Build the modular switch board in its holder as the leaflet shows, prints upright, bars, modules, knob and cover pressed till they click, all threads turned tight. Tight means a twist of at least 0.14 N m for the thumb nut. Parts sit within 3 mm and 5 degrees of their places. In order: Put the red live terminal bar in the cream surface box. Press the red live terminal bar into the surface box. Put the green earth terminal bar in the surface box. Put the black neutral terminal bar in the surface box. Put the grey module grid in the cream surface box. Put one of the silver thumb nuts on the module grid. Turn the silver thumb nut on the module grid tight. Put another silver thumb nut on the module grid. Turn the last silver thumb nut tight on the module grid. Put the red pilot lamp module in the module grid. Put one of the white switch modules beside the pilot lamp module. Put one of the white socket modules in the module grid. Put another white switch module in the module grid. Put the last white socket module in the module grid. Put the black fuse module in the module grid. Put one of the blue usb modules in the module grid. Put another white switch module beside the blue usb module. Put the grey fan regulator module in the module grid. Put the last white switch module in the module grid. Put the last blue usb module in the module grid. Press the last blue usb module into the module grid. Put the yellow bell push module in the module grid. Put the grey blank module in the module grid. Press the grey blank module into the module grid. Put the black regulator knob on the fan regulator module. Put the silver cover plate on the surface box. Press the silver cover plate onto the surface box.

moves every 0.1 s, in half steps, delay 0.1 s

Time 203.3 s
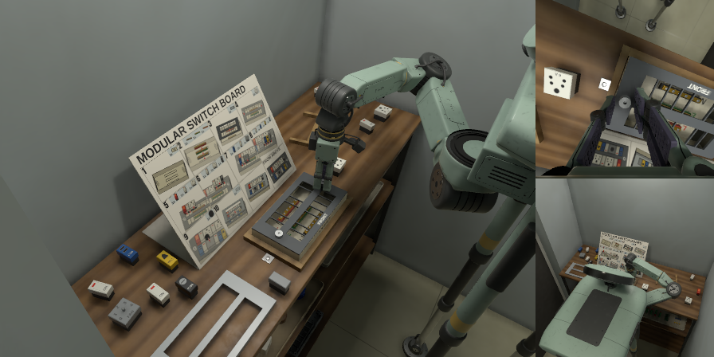C543 R540674436500600500495500400031e610628491

R500500500500436500500e494514502
R500500500500478500500
R500500500500538500500
R500500500500584500500
R502500499500604500500
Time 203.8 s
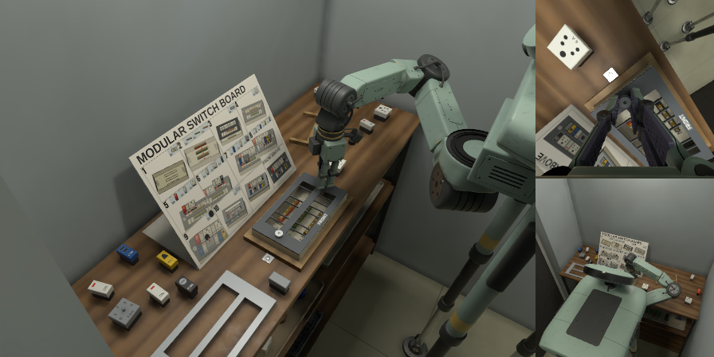C543 R540674436500600500512500401017e611626490

R502500499500608500500e517444483
R502500499500608500494
R502500499500608500500
R502500499500606500500e506480492
R500500497500608500500e496502501
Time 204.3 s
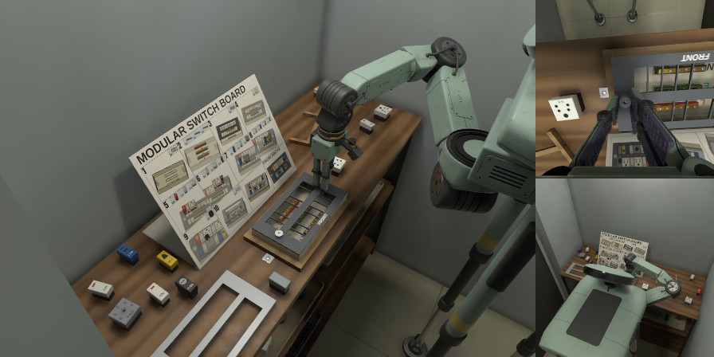C543 R540674436500600500423500437017e615614486

R500500497500606500500e497500500
R500500497500608500500e497506503
R500500497500608500500e498502501
R500500497498608501500e498504501
R499500498498608501500e497508503
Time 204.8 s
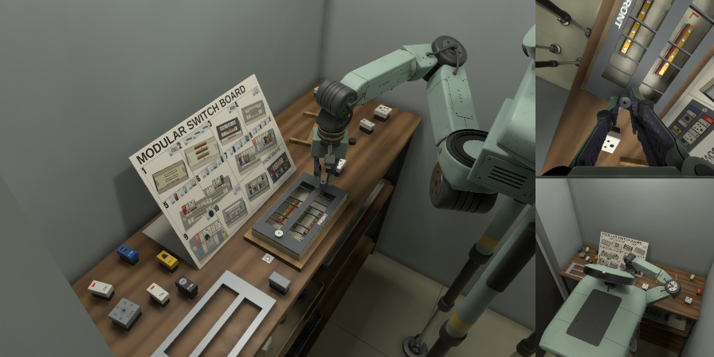C543 R540674436500600501405500531017e615614486

R499500498500608500500e496502501
R499500498500608500500e494506502
R499500498498610501500e502494496
R499500498498608501500e502498499
R499500498500606500500e498500501
